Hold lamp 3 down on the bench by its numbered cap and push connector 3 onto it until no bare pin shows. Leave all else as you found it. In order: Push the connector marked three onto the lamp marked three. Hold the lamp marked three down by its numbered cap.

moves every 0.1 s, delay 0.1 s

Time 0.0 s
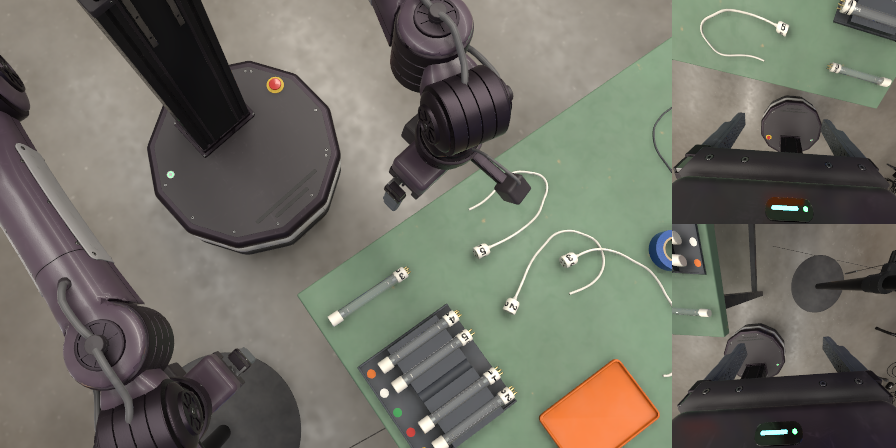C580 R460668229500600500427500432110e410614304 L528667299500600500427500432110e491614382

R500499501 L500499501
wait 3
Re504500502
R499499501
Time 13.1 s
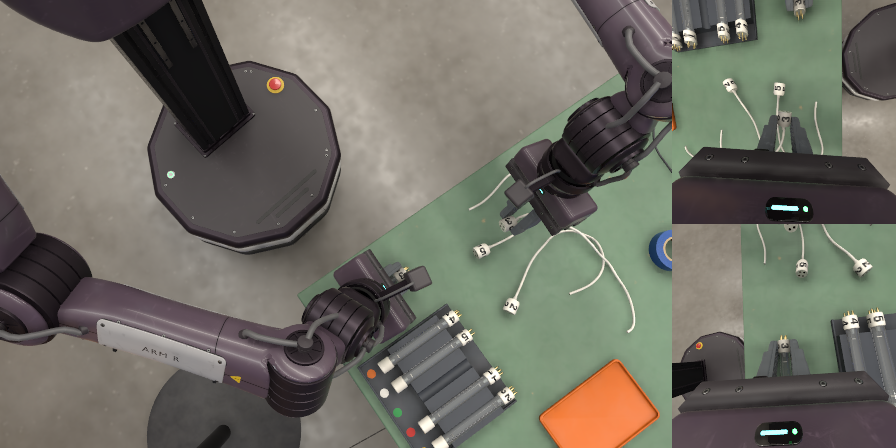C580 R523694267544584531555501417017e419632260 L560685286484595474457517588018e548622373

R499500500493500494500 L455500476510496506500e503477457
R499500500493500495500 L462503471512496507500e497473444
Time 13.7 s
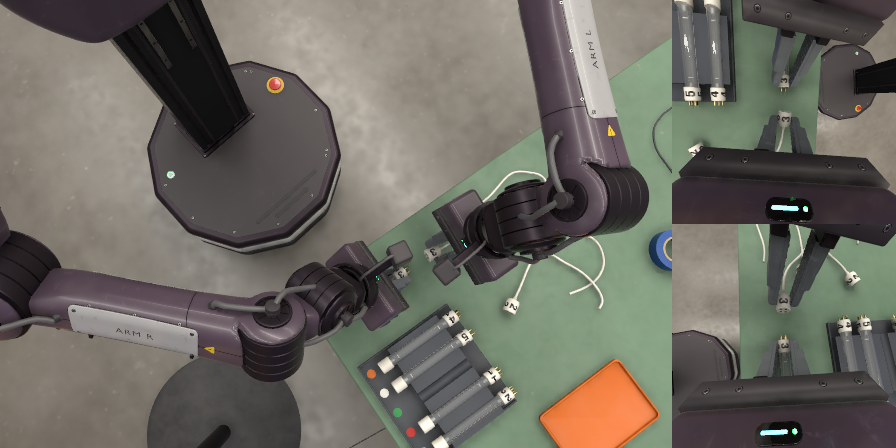C580 R523694267554582518554482418017e410634261 L535690275471596497449487585018e545609348

L493510498504498503500e482492475
R499500501499500499500 L495507500502499501500e488497486
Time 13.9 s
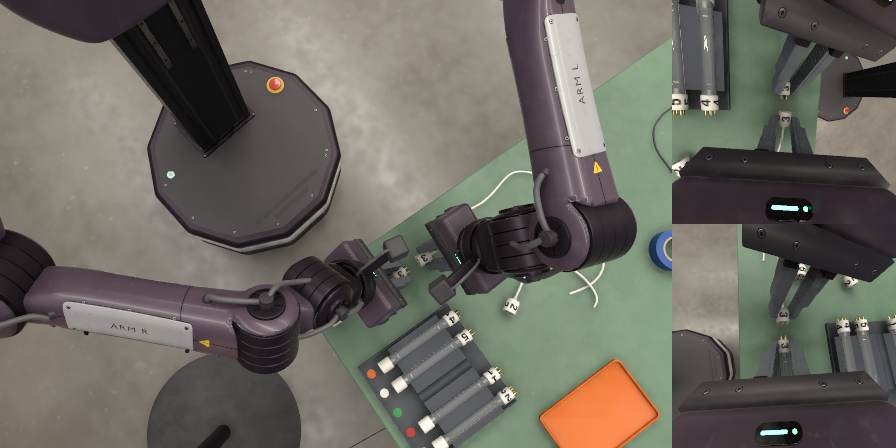C580 R523694267556582515554478419017e409634261 L532693273466594503447478582018e539606338

Le494499492
hold
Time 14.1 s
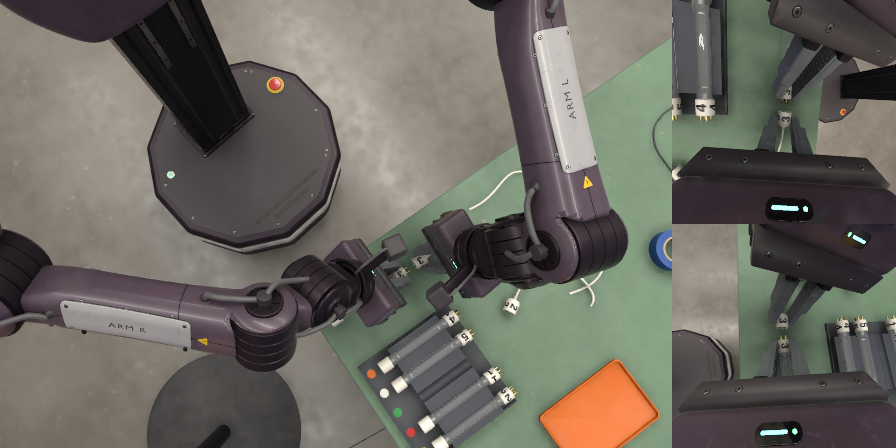C580 R523694267556582515554478419017e408634261 L531695273466594504447477581018e538606337

hold
hold
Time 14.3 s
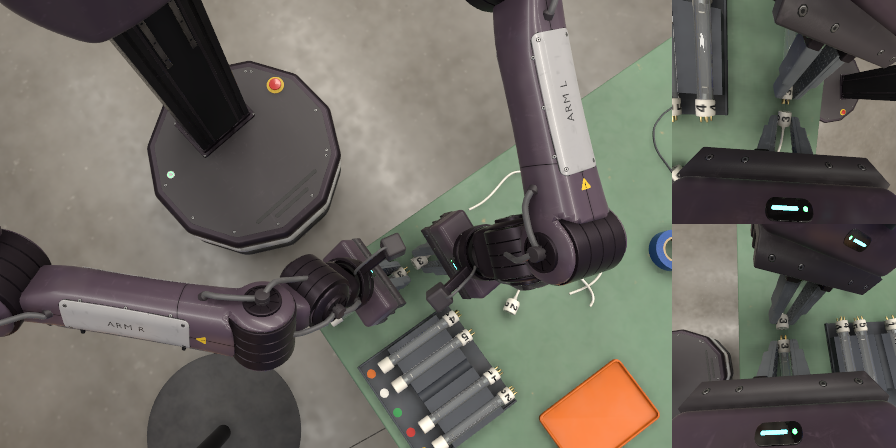C580 R523694267556581514554477419017e408635261 L532695273466594504447477581018e538606337

hold
L499500502
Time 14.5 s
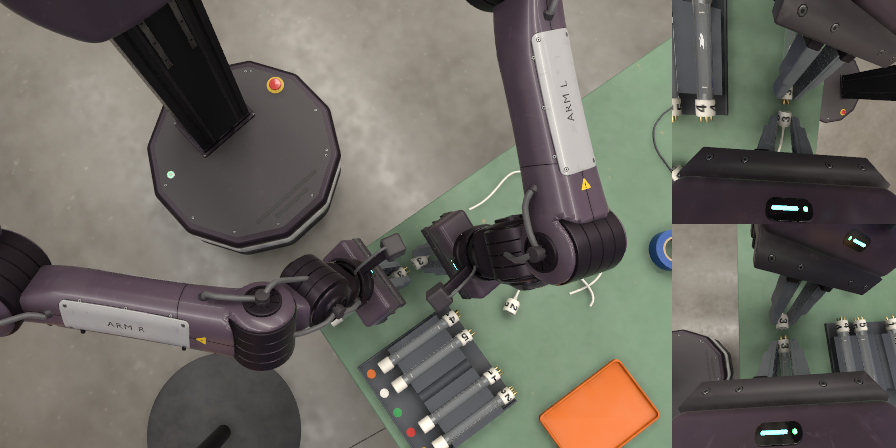C580 R523694267556581514554477419017e408635261 L531695273466594504447477581018e538606337

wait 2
L498500501499500499500
L496500499
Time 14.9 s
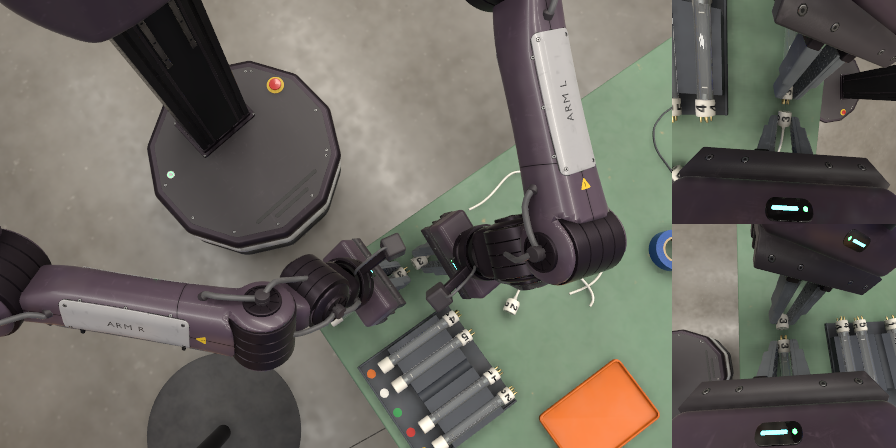C580 R523694267556581514554477419017e408635261 L531695273466594504447477581018e538606337

L494500498499499500500
L493501498e498496496
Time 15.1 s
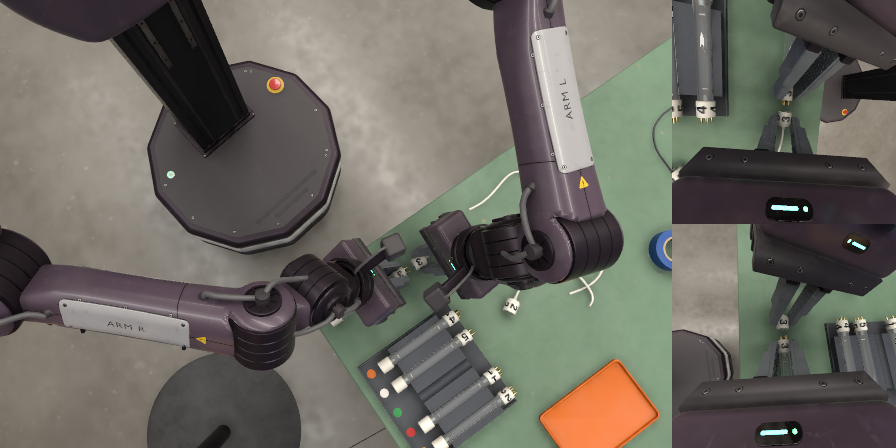C580 R523694267556582514554477419017e408635261 L531695272467594504446478582018e538606338

R500500501 L494501499
R501500502 L495501499
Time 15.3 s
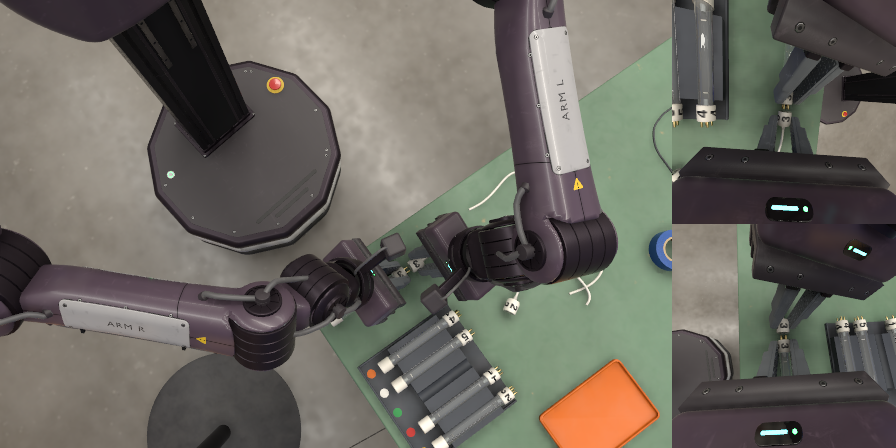C580 R523694267556582514554477419017e408635261 L530695272467594503446478581018e539606338

R502501502 L495501499
R502501503 L494502499499500501500e497497496
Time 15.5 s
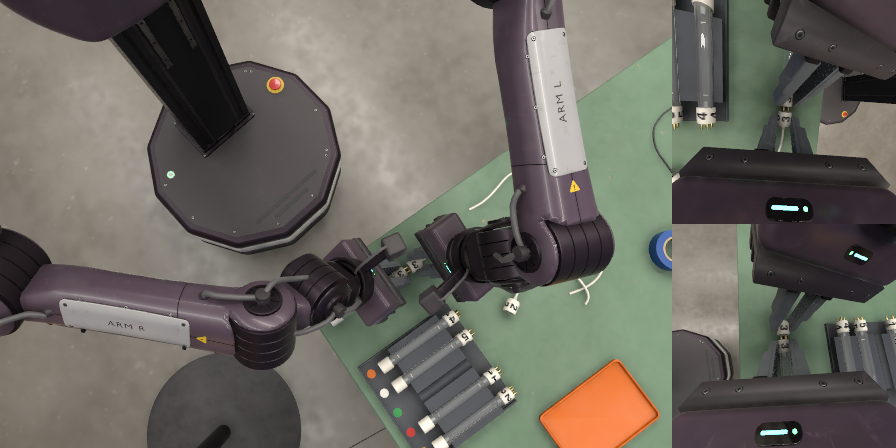C580 R523694267556582514554477419017e408634261 L530695271467594503446478581018e538605337

R504501503 L493502498e497497495
R504502504 L491503497e495499495
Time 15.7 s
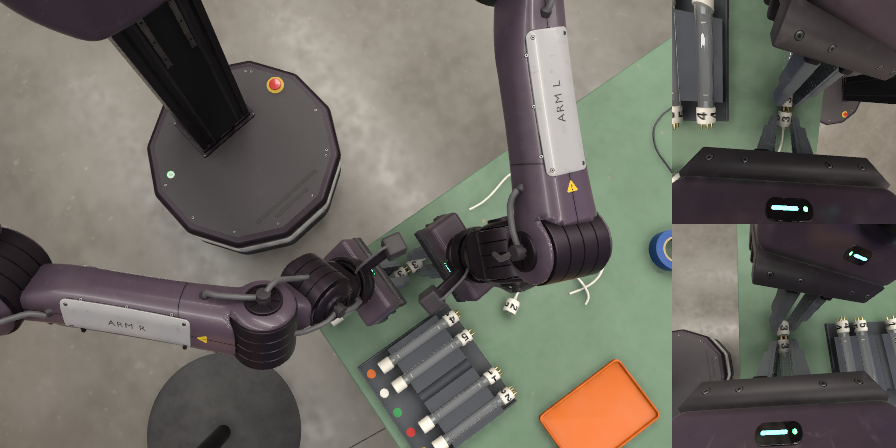C580 R523694267556582514554477419017e408634261 L530695271467594503446479581018e539604337

R504502504 L490503496499500502500e494500494
R505502505 L489503495e494500495
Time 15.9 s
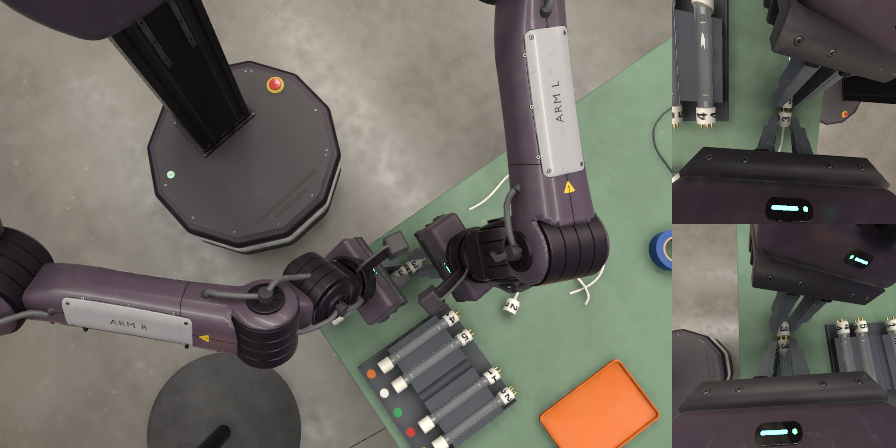C580 R523694267555582514554477419017e409634261 L530695271467594503446478581018e539603336

R506503505 L488504494e494499495
R507503506 L486504493498501503500
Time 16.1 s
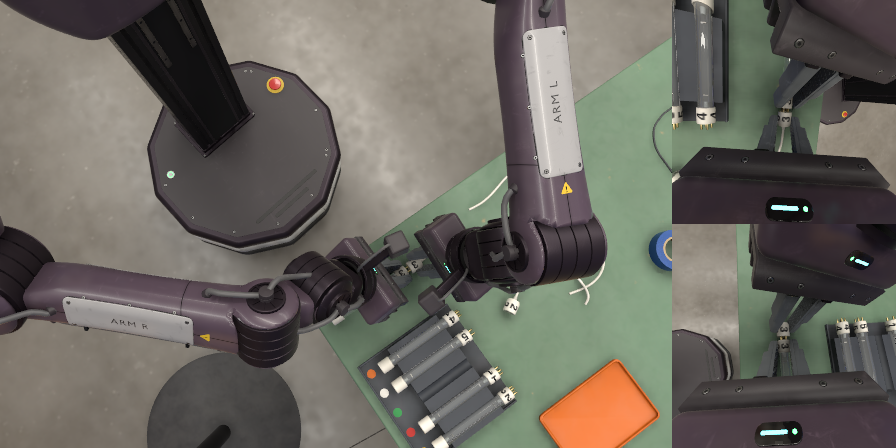C580 R524694267555582514554477419017e409634261 L529695271467594503445478581018e539603336

hold
R506503505501499499500 L485505492
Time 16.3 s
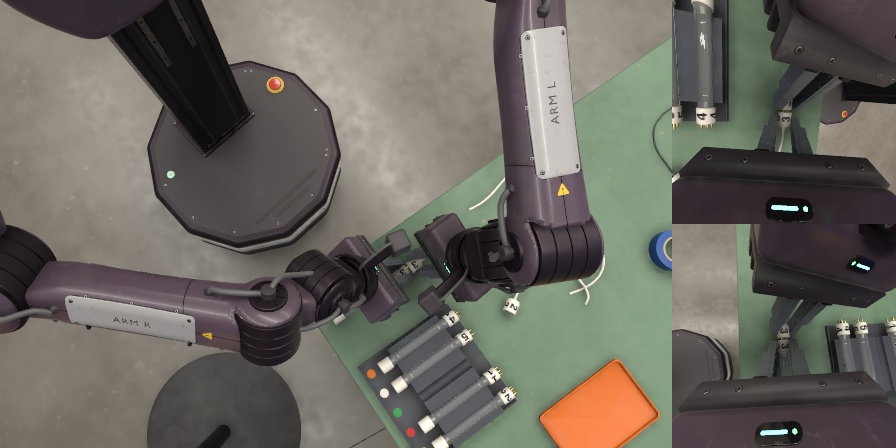C580 R524694268555582513554477419017e410635261 L529695271467594503446478581018e539602336

hold
R505503505
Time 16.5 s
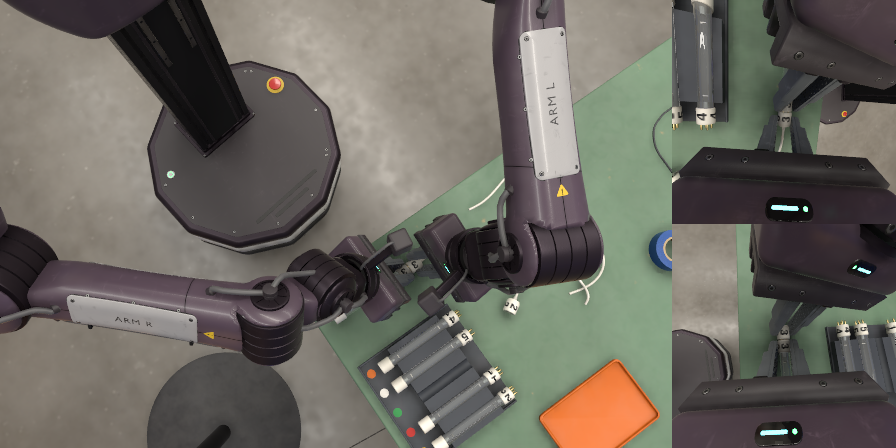C580 R524694268555582513554477419017e410635261 L529695271467594503446478581018e538602335

hold
R503503504
R501502502 L487504494
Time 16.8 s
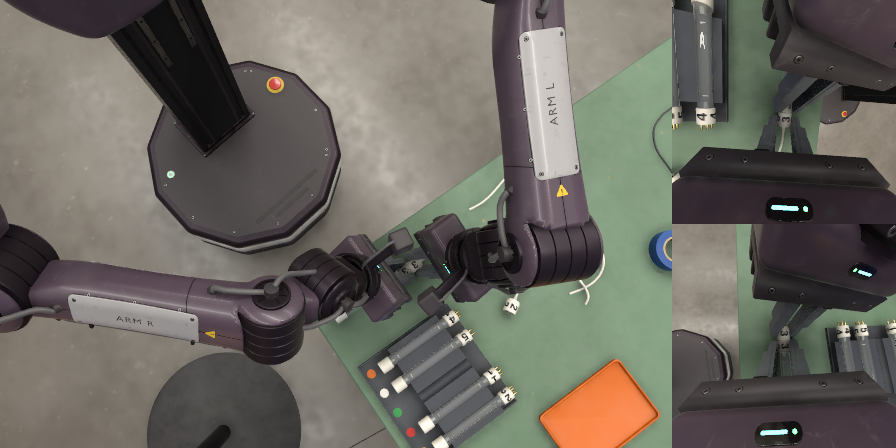C580 R525694268555582513554477419017e410635262 L529695271467594504446478581018e538602335

R498502500 L489502495498500502500
R495501498 L491501497499500501500e500498499
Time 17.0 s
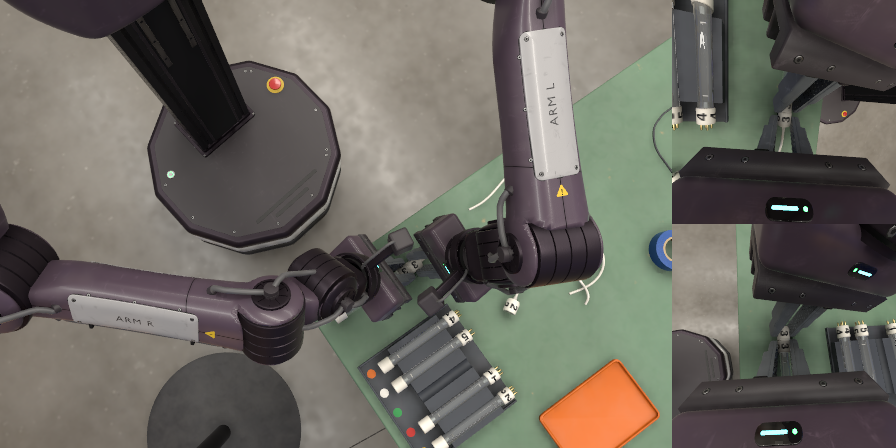C580 R525694268555582514554477419017e410635261 L529695271467594503446478581018e538602335

R494500498 L493501498499501501500e499496497
R495500498 L495500500
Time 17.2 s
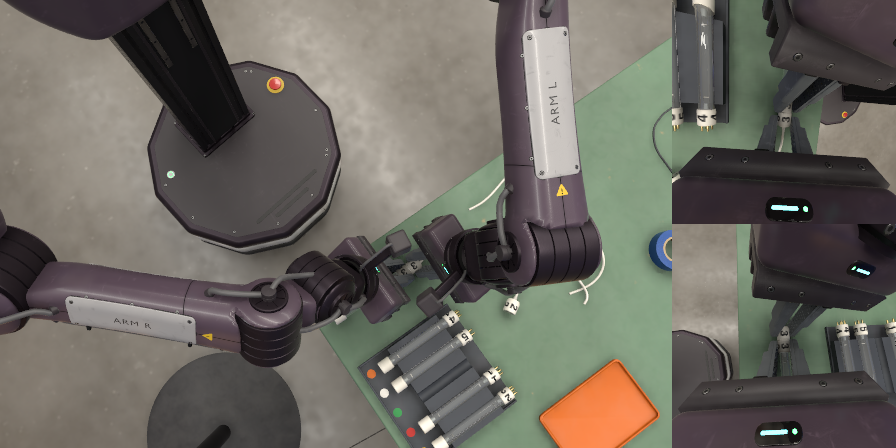C580 R524694267556582514554477419017e409635261 L529695271467595503445479581018e539602336

hold
R497500500
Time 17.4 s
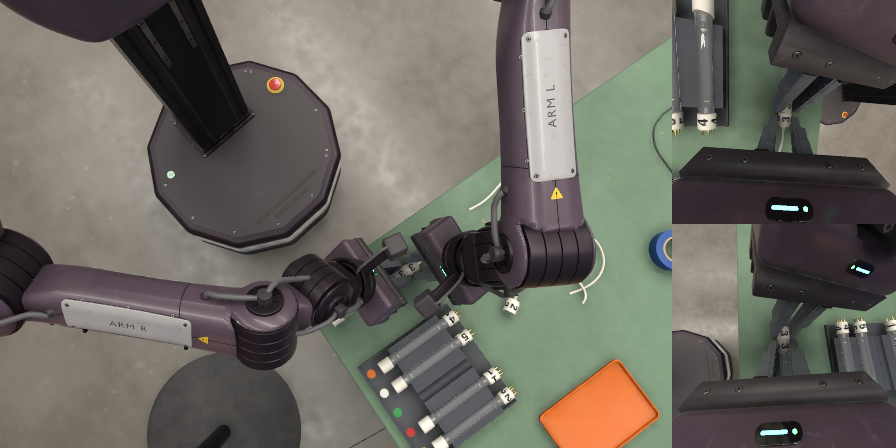C580 R523694267556581515554477419017e408635261 L528695270467594503446479581018e540601336

L498500502
hold
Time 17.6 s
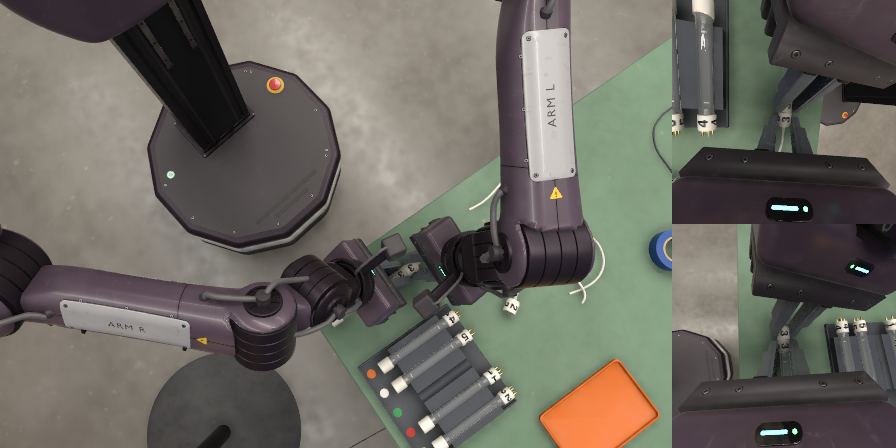C580 R523694267556581515554477419017e408635261 L528695270467594503446479581018e540601336

R497500500 L499500502
hold
R498500500
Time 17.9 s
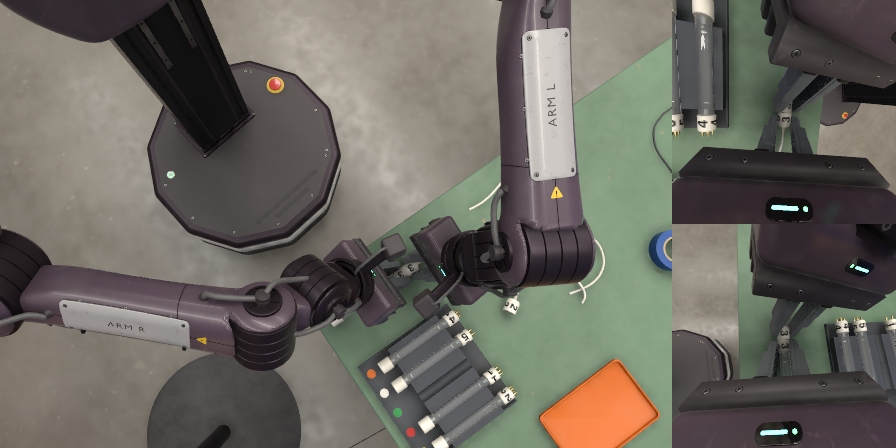C580 R523694267556581515554477419017e408634261 L528695270467594503446479581018e540601336

R499500501500500501510 L499500502500500500510
L499500502500500500508
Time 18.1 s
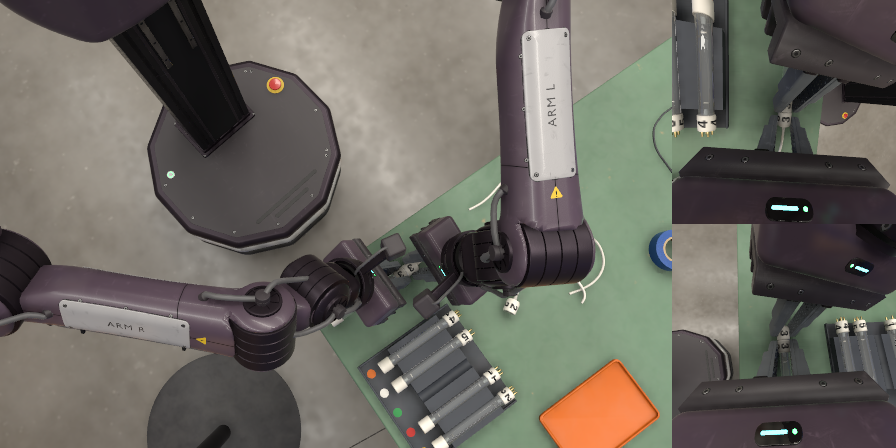C580 R523694267556581515554477419017e408634261 L528695270467594503446479581018e540601336

hold
L500501500
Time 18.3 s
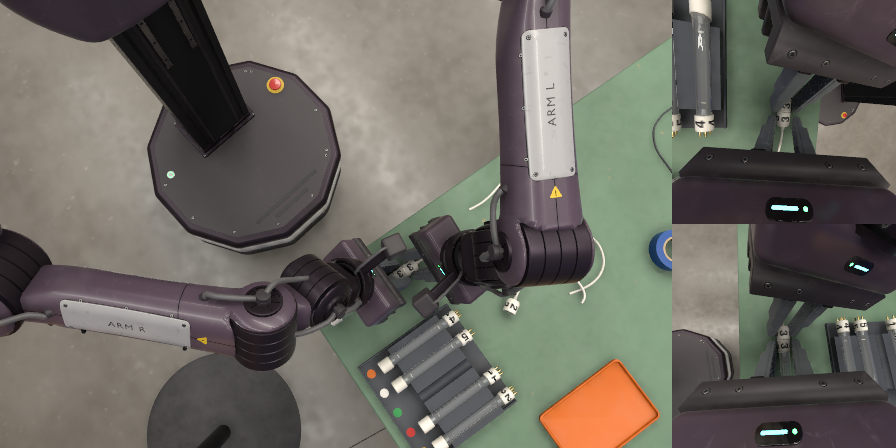C580 R523694267556582514554478419027e408634261 L527695271467594503446478581027e540601336

L500501501
R499495500 L501497500
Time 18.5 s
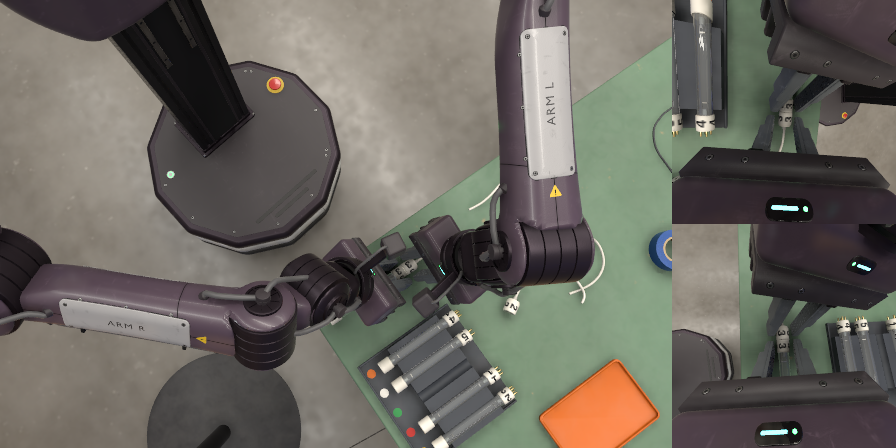C580 R523694267556582515554478419027e408634261 L528695270467594503446479581026e540601336

R497490501 L502491501
R495483501 L504482502e506486499
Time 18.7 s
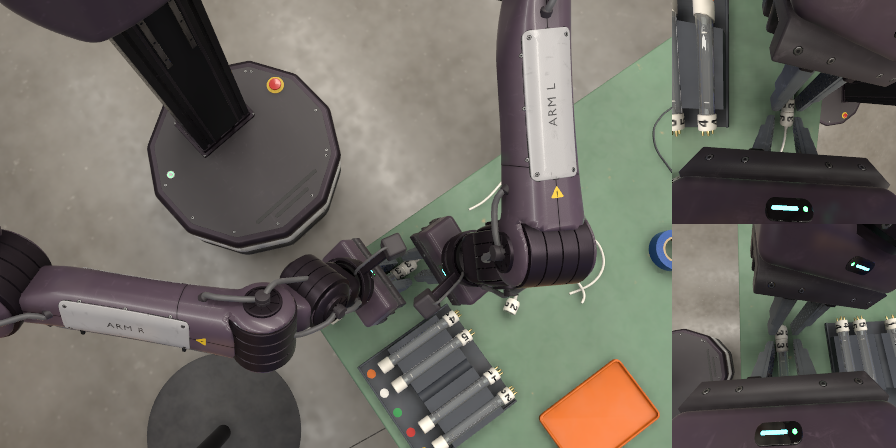C580 R522693267555582515554478419027e408634261 L528694270467594503446479581026e540601336

R492477500 L506476504e510478501
R489470495 L510470508e514474505
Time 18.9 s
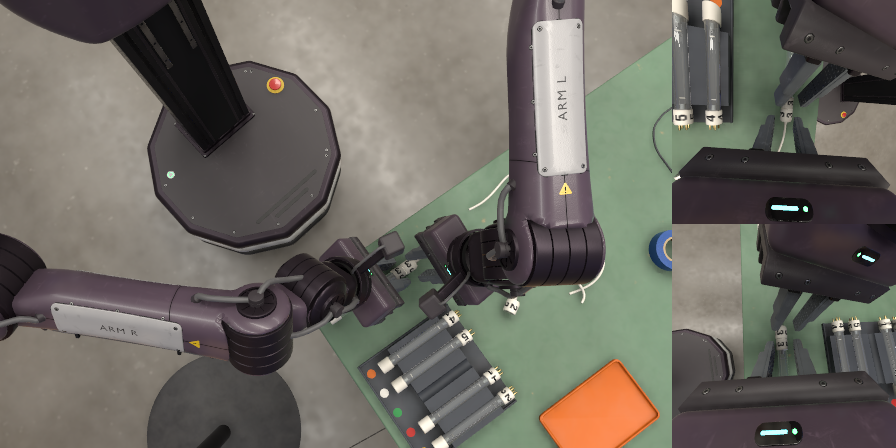C580 R521689267556582515554478419027e407634260 L529690270467594503446479581026e542598337

R487467491 L513467513e516475510
R487468489 L514468514e515473511
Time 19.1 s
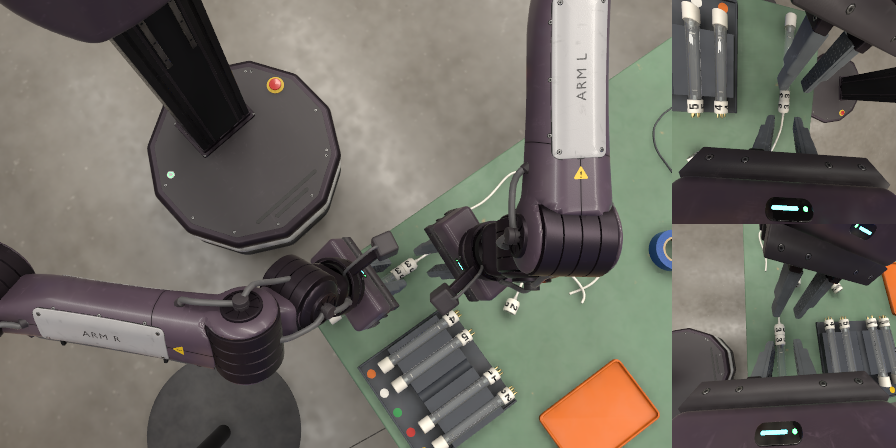C580 R519682265556582514554478419027e405632259 L532683272467594503446479581026e545592339

R488472490 L512472513e512473508
R491479493 L508479509e506480505
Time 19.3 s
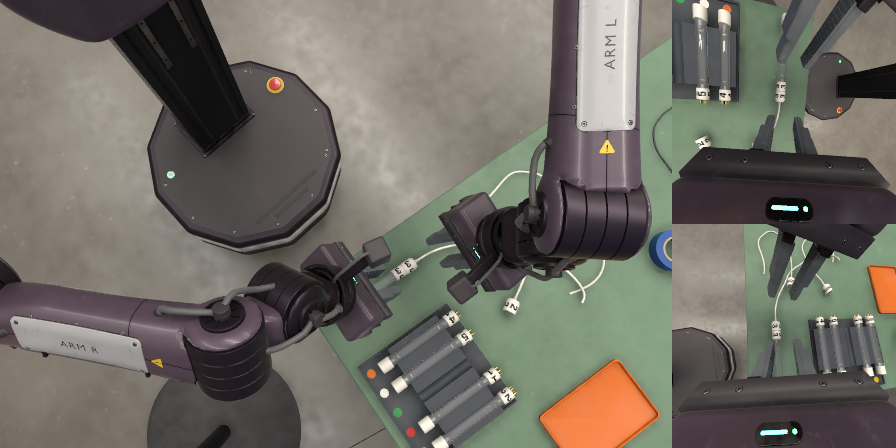C580 R516675262556582514554478419027e403630256 L535676275467594502446479581026e549586342

R494486496 L504487506e502487501
L501494504e500494498
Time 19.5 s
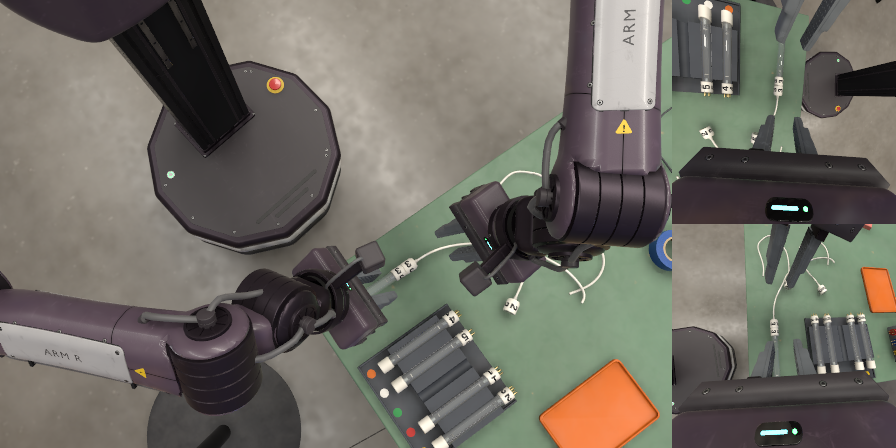C580 R514671261556582514554478419027e402628255 L537672276467594502446479581026e551581344

R499498500 Le499500497
hold
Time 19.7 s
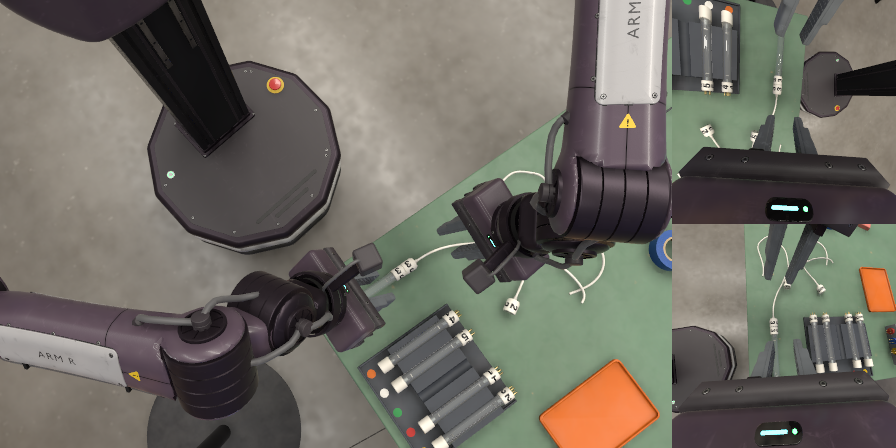C580 R514670261556582515554478419027e402627254 L537671277467594503446479581026e552579345

L500499501
hold
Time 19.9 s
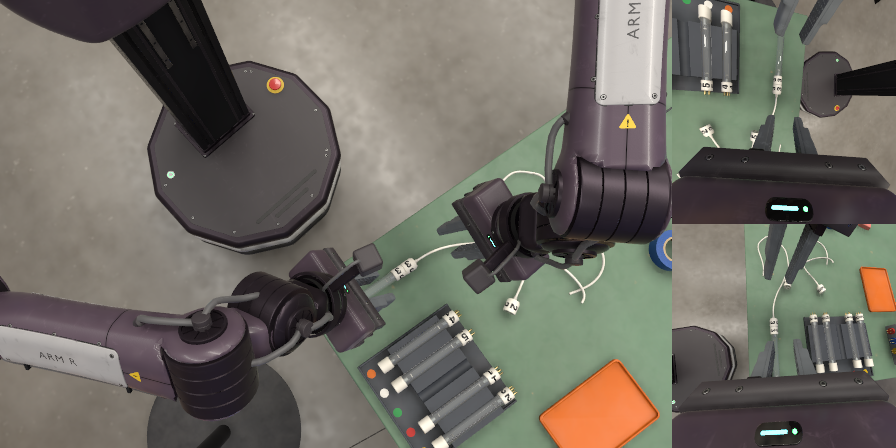C580 R514670261555582515554478419027e402627254 L537671277467594503446479581026e552580345

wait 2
L500500501
hold
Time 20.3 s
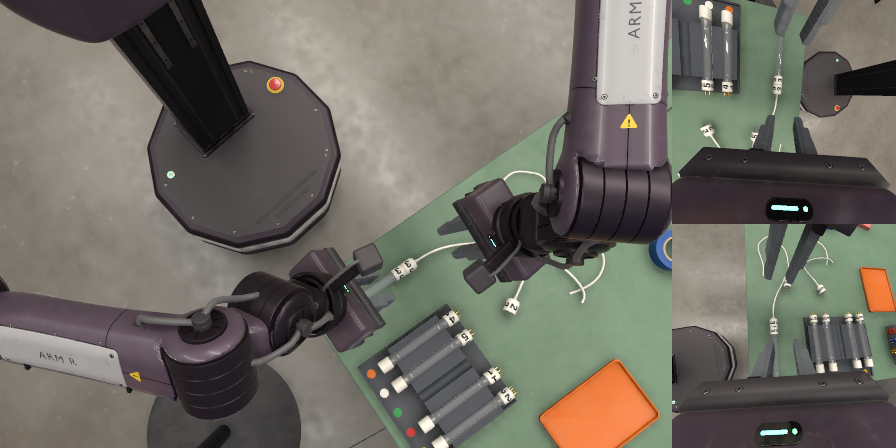C580 R514670261556582515554478419027e402627254 L537671277467594503446479581026e552579345

hold
hold
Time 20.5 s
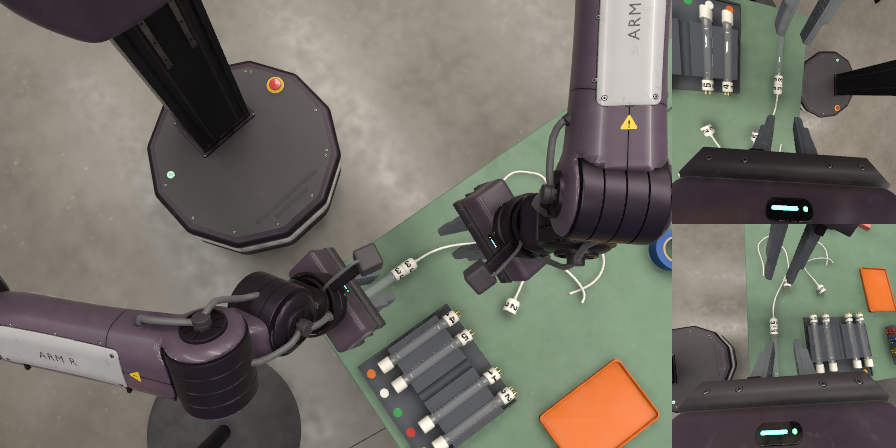C580 R514670261556582515554478419027e402627254 L537671276467594503446479581026e552580345

hold
hold
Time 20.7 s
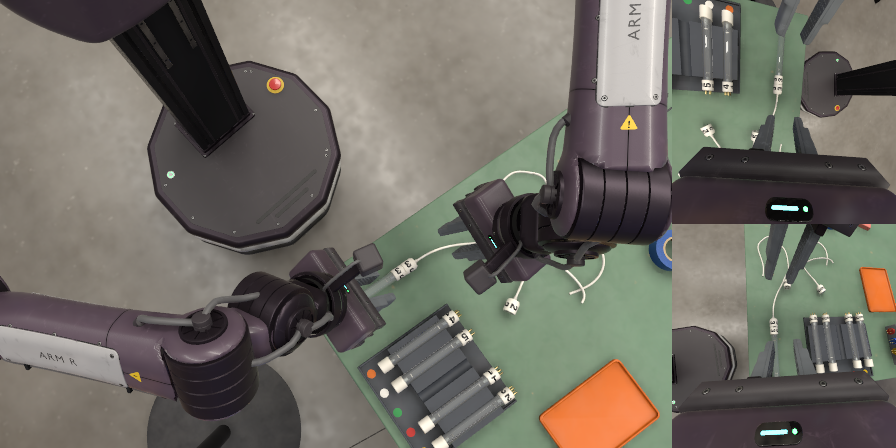C580 R514670261556582515554478419027e402627254 L537671276467594503446479581026e552580345

hold
hold
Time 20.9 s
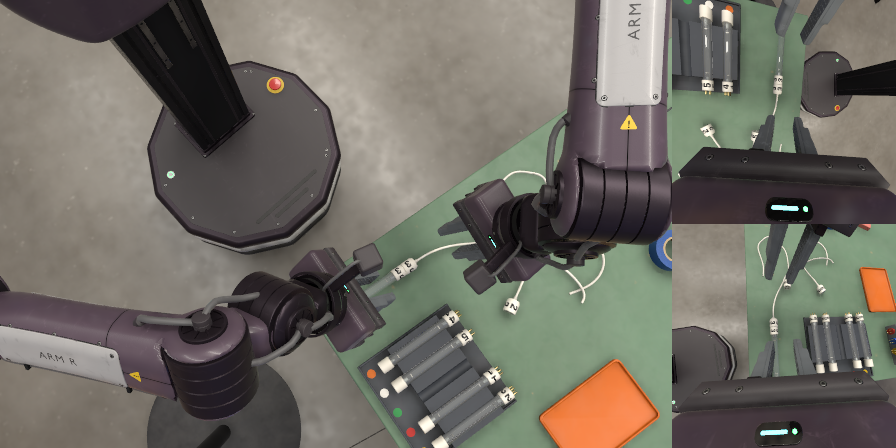C580 R514670261556582515554478419027e402627254 L537671276467594503446479581026e552580345

hold
hold
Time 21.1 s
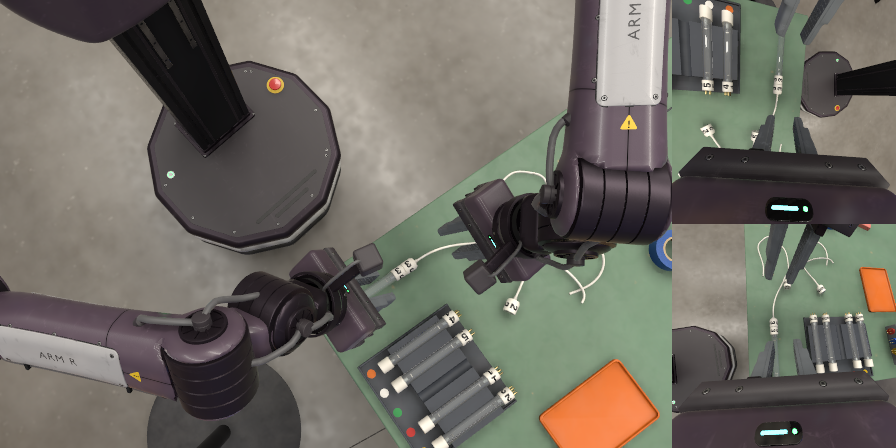C580 R514670261556582515554478419027e402627254 L537671276467594503446479581026e552580345

done
